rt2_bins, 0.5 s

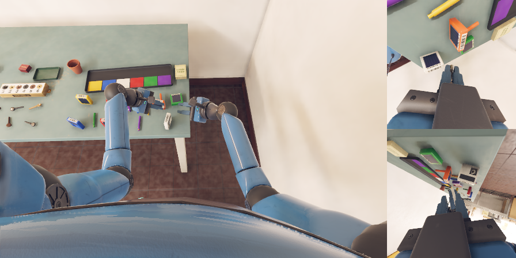R 551 127 136, 30 80 -52, -88 2 -47, 21. L 569 231 107, 36 -52 -77, 84 -18 52, 9. Camera 93 9 867, 45 7 -89, 15 -99 0

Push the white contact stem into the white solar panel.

0 128 128 128 128 128 128 198 123 94 136 98 142 144 254
